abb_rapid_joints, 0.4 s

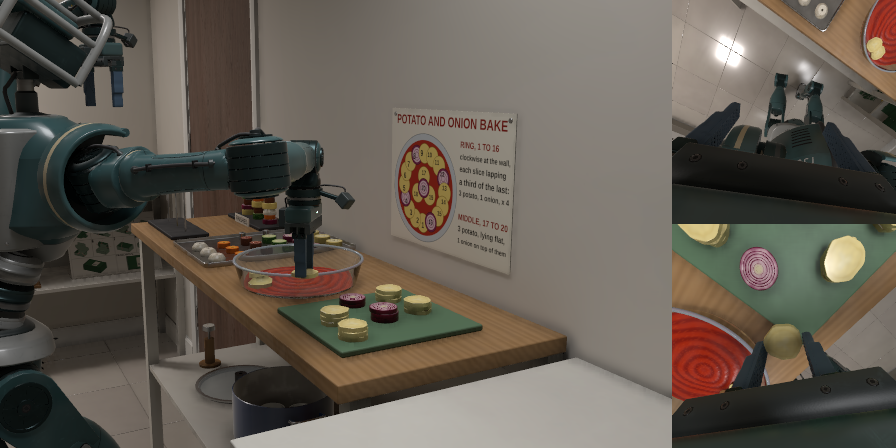R joints 118 76 -118 116 -84 88 -86, 378 -357 84, -3 -2 -100, -82 -57 3, 47. L joints 157 39 -101 108 -31 105 -108, 251 141 389, 0 0 -100, 0 -100 0, 110. Torso joints 376. Base. Camera -504 -1318 420, 70 69 -19, 70 -71 0
T_ROB_R: MoveAbsJ [118.2,75.6,-117.9,116.2,-83.9,88.5,-85.7], vmax, fine, tool0;
T_ROB_R: g_MoveTo 47.2;
T_ROB_L: MoveAbsJ [156.9,39.2,-100.6,107.6,-30.7,105.0,-108.1], vmax, fine, tool0;
T_ROB_L: g_MoveTo 110.0;
Set_torso [375.8];
Set_base [0.0,0.0,0.0];

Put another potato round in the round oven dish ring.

T_ROB_R: MoveAbsJ [114.7,53.8,-116.2,109.6,-76.6,86.9,-69.5], vmax, fine, tool0;
T_ROB_R: g_MoveTo 45.1;
T_ROB_L: MoveAbsJ [156.9,39.2,-100.6,107.7,-30.7,104.9,-108.1], vmax, fine, tool0;
Set_base [-0.1,0.0,0.0];
